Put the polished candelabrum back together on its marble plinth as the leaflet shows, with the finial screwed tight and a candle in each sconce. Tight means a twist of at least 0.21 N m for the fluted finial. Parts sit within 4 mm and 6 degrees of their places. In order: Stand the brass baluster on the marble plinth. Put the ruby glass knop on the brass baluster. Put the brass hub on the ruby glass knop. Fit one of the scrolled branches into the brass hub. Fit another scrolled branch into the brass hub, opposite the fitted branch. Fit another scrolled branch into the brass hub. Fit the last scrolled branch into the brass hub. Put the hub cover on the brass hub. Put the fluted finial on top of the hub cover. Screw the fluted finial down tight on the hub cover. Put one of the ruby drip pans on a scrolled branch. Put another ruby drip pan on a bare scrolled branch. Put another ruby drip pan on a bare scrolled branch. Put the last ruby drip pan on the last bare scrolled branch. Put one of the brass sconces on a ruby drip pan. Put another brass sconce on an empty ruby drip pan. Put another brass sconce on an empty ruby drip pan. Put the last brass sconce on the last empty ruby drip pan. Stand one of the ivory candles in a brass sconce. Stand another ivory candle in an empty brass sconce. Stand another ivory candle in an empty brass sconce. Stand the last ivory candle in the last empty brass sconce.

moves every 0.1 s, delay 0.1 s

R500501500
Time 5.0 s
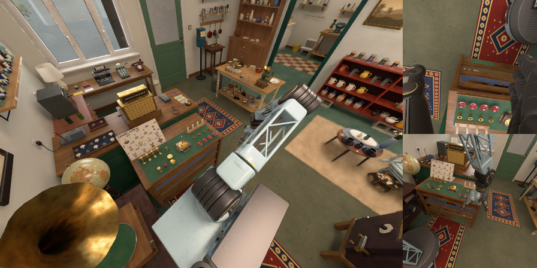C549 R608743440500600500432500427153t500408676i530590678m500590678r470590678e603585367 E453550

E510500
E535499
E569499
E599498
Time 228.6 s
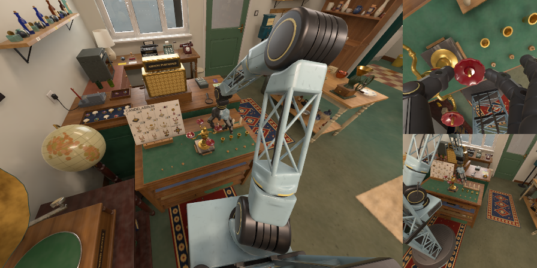C549 R533674419500600500598500480052t500461676i530594676m500536678r470595676e558525339 E492549

hold
Rt500507499m500488498
Rt500502500m500496500
R500501499t500499500m500501500
hold
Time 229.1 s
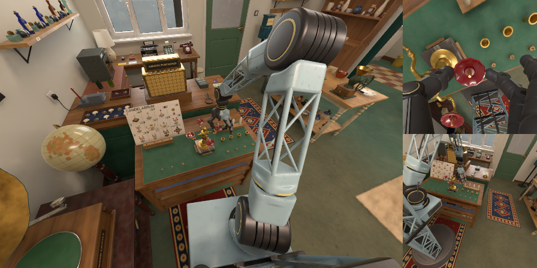C549 R533674418500600500598500480054t500460676i530594676m500537678r470595676e558525339 E492549

Rt500499500
Rt500499500m500501500
Rt500497500i500502499m500503500r500502499
Rt500493500i500511495m500508500r500511495
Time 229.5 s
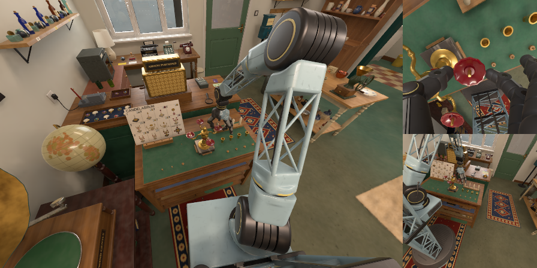C549 R533674418500600500598500480057t500458676i530594676m500538678r470595676e558525339 E492549

Rt500493500i500520489r500520489
Rt500495500r500520488
Rt500498500i500515490r500516489
R500499500i500511492r500511492
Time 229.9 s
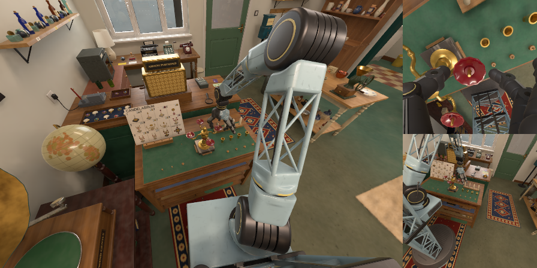C549 R533674418500600500598500480070t500452676i530614665m500545678r470617663e558525339 E492549

R500492500i500510493r500507494
R502485501499501501500i500506495
R509480505493507502500r500503497
R517482509485513504500i500501499
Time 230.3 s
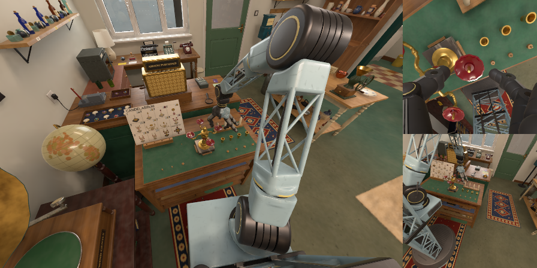C549 R535668419499600496597500476070t500452676i530622659m500545678r470622660e559524338 E492549

R524492513479519507500i500504496r500504496
R528505514478521510500t500502500i500503497m500498500r500503497
R526526512481518510500t500506500m500494500e534541541
R519543509485514508500t500509500m500491500e531543539
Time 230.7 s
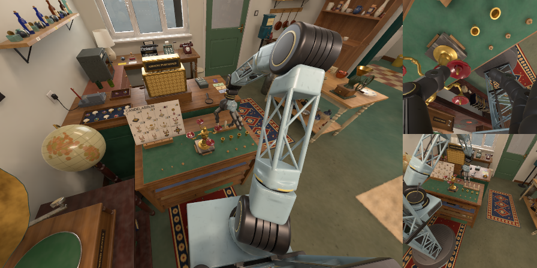C549 R545669423483594471587500450067t500454676i530621660m500544678r470621660e570537351 E492549

R510554505491508505500t500511500m500489500
R503557501t500502500m500498500
R500555499500501501500t500505499i500502498m500493498r500502498
R500549500t500502500i500504496m500498500r500504497e505524517
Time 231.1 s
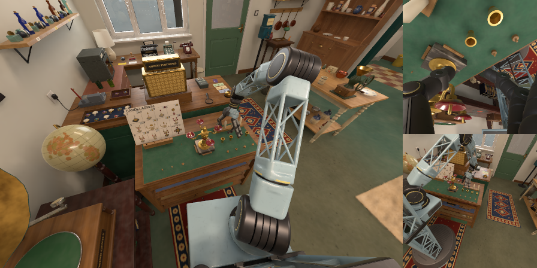C549 R547692424476590464583500444051t500461676i530620661m500535678r470621661e576553364 E492549

R501537500t500505500i500504496m500496500e505518512
R500524500t500503500i500504496m500497500r500503497
R500511499t500507499i500501499m500490498r500497502
Rt500500501i500505496m500500501r500501499
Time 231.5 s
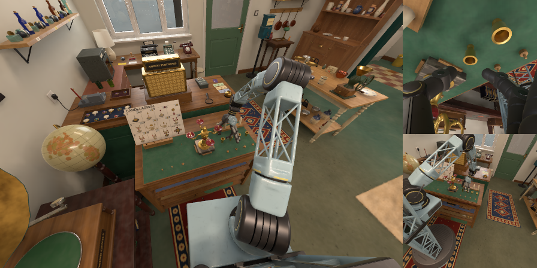C549 R547703424476590465583500444040t500466675i530619662m500529677r470623659e577559369 E492549

R500501500t500503500i500504496m500496500r500500501
Rt500499500i500505496m500504501r500503498
R500502500i500505496
R500506499t500499500i500503497
